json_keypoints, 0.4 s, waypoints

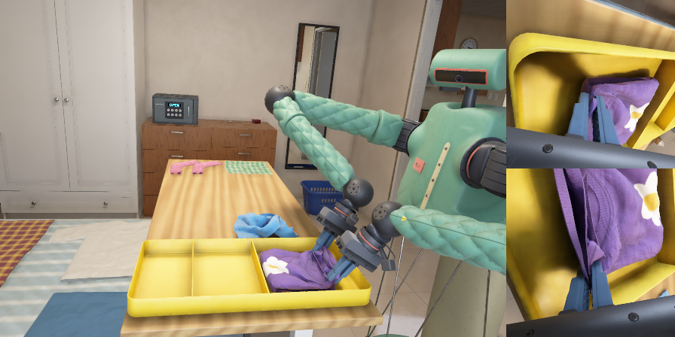R 554 138 41, 53 12 -84, 85 1 53, 6. L 556 274 42, 52 -13 -84, 85 0 53, 8. Base. Camera 915 1011 546, -16 -95 -28, -99 15 7
{"right": {"points": [491.0, 123.3, 142.5, 543.0, 137.6, 34.6, 565.1, 137.8, 48.3]}, "left": {"points": [493.6, 289.3, 143.6, 568.1, 274.2, 49.7, 544.7, 274.3, 35.2]}, "base": [0.0, 0.0, 0.000]}

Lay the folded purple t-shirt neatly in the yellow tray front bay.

{"right": {"points": [487.8, 123.2, 137.8, 540.0, 137.5, 29.9, 562.0, 137.6, 43.6]}, "left": {"points": [493.7, 289.2, 143.6, 568.0, 274.2, 49.6, 545.0, 274.3, 35.3]}, "base": [0.0, 0.2, 0.000]}
